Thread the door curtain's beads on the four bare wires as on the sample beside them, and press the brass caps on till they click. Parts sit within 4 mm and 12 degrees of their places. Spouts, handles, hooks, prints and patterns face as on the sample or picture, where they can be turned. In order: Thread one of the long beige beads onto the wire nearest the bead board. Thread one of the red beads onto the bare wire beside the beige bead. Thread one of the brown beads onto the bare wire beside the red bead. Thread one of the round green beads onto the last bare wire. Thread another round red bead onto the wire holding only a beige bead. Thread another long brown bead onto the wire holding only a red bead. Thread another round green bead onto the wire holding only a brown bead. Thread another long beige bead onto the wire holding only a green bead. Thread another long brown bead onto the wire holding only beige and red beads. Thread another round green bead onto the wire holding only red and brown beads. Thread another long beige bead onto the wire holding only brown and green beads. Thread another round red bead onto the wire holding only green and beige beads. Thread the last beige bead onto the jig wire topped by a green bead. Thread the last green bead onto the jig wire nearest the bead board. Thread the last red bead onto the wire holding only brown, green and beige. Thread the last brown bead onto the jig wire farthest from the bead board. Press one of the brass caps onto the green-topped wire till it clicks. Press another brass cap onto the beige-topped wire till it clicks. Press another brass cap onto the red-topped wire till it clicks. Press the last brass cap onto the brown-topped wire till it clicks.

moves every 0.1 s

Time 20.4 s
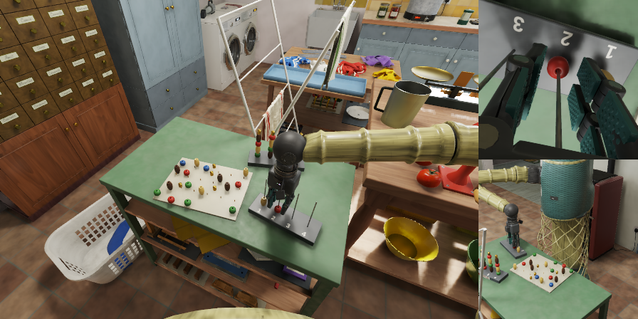C543 R532651365500600501417500555033e644567329 E500543

hold
hold
hold
R494498492
R487495484500500500497
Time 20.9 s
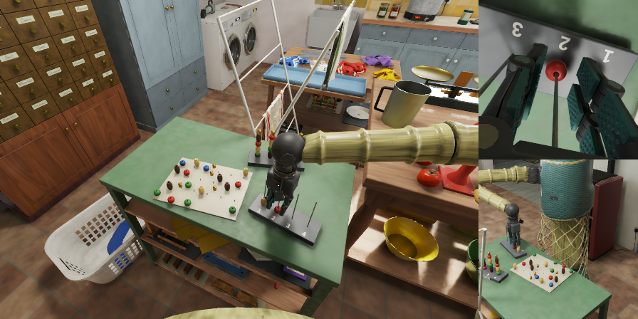C543 R530651362500600501417500555033e643567330 E500543

R477492478
R469491477
R463494493e470498524
R460496512e465501527
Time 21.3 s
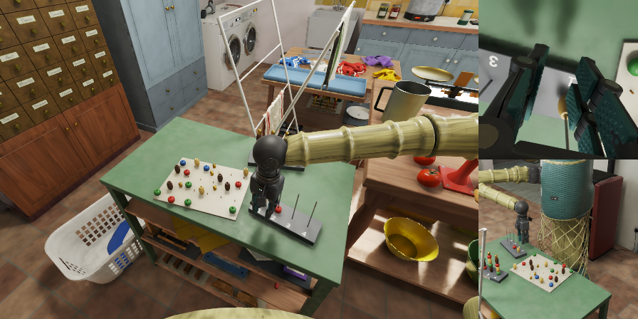C542 R516647358500600501417500555030e634565337 E500543

R461499529
R464501539
R467503544
R469503546e464505520
